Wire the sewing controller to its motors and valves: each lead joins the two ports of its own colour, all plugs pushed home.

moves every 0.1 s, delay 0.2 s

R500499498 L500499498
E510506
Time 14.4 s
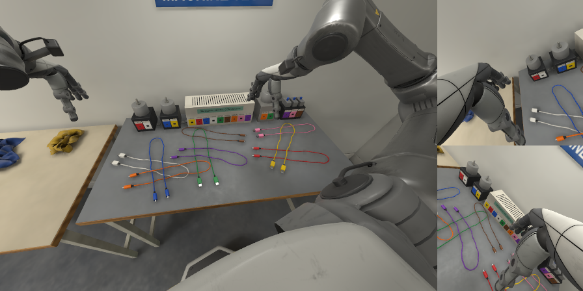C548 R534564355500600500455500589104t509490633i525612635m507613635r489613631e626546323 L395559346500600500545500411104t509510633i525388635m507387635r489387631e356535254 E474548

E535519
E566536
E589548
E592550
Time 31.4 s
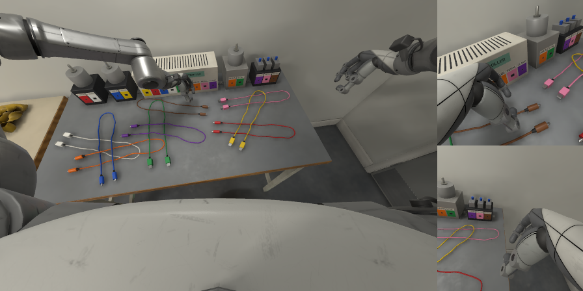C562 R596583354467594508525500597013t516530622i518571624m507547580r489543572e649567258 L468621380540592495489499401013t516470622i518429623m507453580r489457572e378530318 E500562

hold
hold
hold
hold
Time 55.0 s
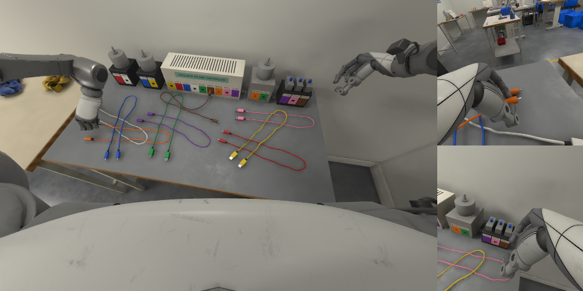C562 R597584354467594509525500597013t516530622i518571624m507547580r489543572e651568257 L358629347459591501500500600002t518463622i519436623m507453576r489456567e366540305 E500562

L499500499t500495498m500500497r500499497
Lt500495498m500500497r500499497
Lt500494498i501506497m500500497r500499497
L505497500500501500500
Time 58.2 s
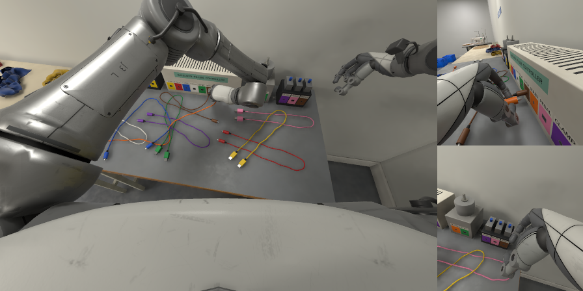C562 R596584354467594509525500597013t516530622i518571624m507547580r489543572e650568257 L497628388484582555596526489002t518462622i519437623m507452567r489453560e472536335 E500562

L496506503t501487495
Lt500491497i502509496
L498499499t500495498i501505497
Lt500495498
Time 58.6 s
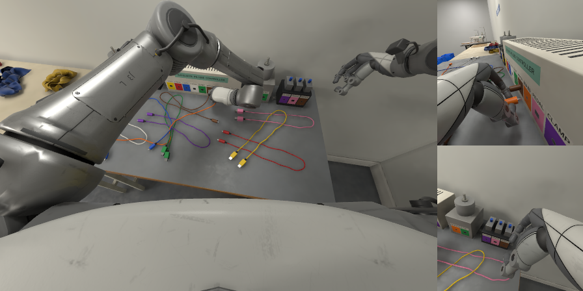C562 R596584354467594509525500597013t516530622i518571624m507547580r489543572e651568257 L496633391484582555596526489002t518462622i519437623m507452567r489453560e473542335 E500562

Lt500494498
Lt500494499i501506498
L498499499t500494499
Lt500494498
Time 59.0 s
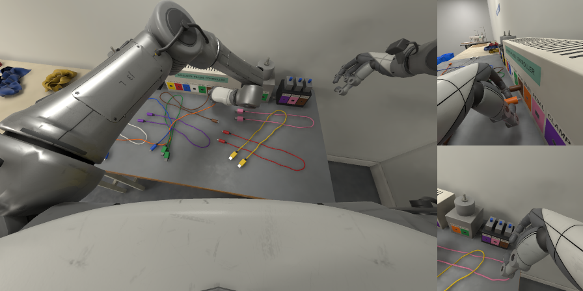C562 R596584354467594508525500597013t516530622i518571624m507547580r489543572e651568257 L496633392484582555596526489003t518463622i519436623m507452567r489453560e473542335 E500562

L498499499t500494498
Lt500494498
Lt500494498
Lt500494498
L500499501499501500500t500494498
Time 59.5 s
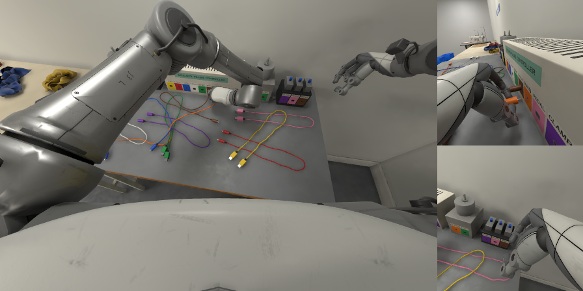C562 R596584354467594509525500597013t516530622i518571624m507547580r489543572e651568257 L496633392484582555596526489003t518463622i519436623m507452567r489453560e472541335 E500562

L501499504499502500500t500494498
L502499505t499494498
L501499504t499494498
L501499503t499494498
L500499502t499494498
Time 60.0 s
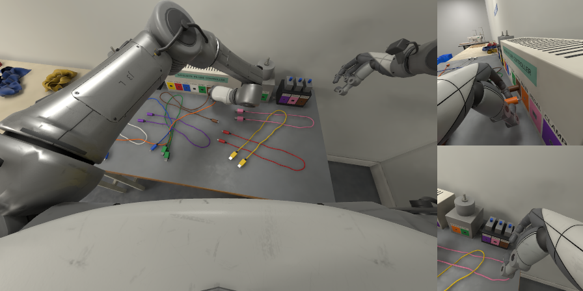C562 R596584354467594509525500597013t516530622i518571624m507547580r489543572e651568257 L497633393485582555596526487003t518463622i519436623m507452567r489453560e473542335 E500562

L500499501t499494498
L499499501t499494498
L498500501t499494498
L496501501t499494498
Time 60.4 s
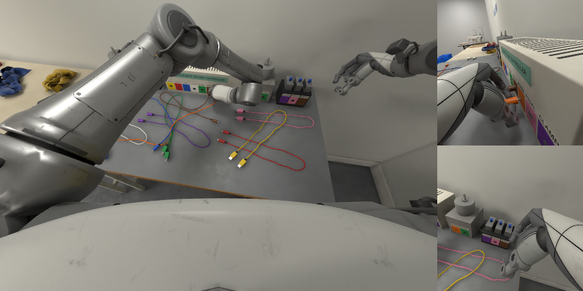C562 R596584354467594509525500597013t516530622i518571624m507547580r489543572e651568257 L497633395485582555596526487003t518463622i519436623m507452567r489453560e473542335 E500562

L496501501t499493498i501507497
Lt500491497i502509496
L499499500t500491497
L501498500t500491497
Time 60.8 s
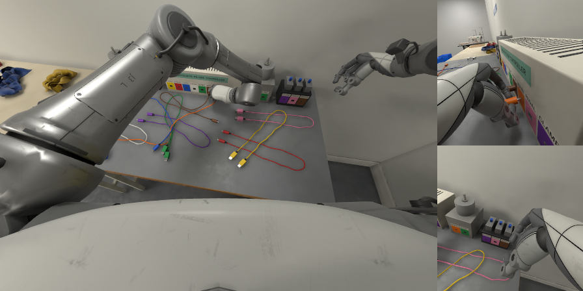C562 R596584354467594509525500597013t516530622i518571624m507547580r489543572e651568257 L496633395485582555596526487003t518463622i519436623m507452567r489453560e473543335 E500562

Lt500490497i502511495
L501498500t500489496i502512494
Lt500487495i502514493
L500499500t500487495i502515492
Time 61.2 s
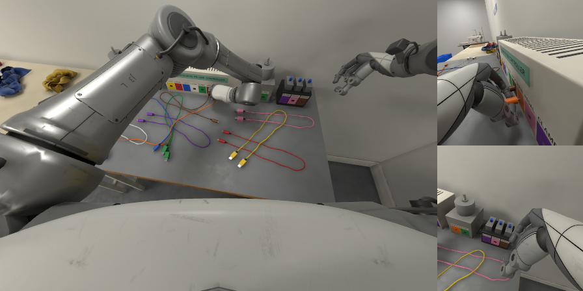C562 R596584354467594509525500597013t516530622i518571624m507547580r489543572e651568257 L497633395485582555596526487002t518462622i520436623m507452567r489453560e473543335 E500562

Lt500486495
Lt502477489i504524485m500500501r500500501
Lt502471485i505529480
L500499502t503471485
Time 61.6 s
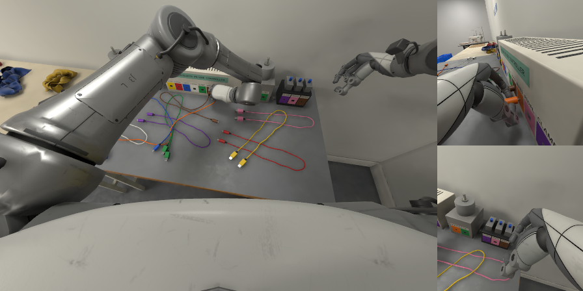C562 R596584354467594509525500597013t516530622i518571624m507547580r489543572e651568257 L497633396485582555596526487001t518461621i520436623m507452567r489453560e473543335 E500562

L501498504t503470486i506529480r500500499
L501498506t502471486m500500499
L500498507t502471486
L500499508t503471486
